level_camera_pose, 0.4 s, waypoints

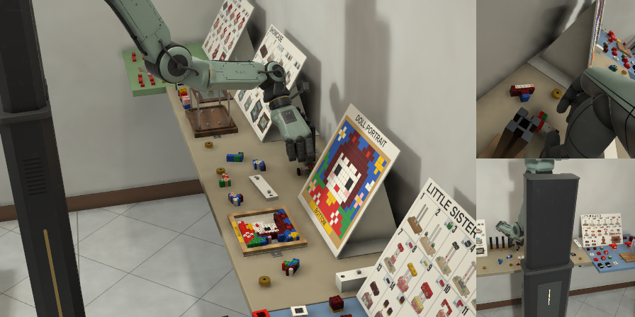R 143 901 1873, 13 99 2, 28 -2 -96, 20, tips 22 28 128, 23 84 130, 8 52 89, -13 48 79. Base. Camera 940, -2 43 90, 100 5 0
R536725718513599502528498404020t500500500i500500500m500500500r500500500 B500500500

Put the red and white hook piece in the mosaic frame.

R536729718513599501522498403013t500505500i500495500 B501500500
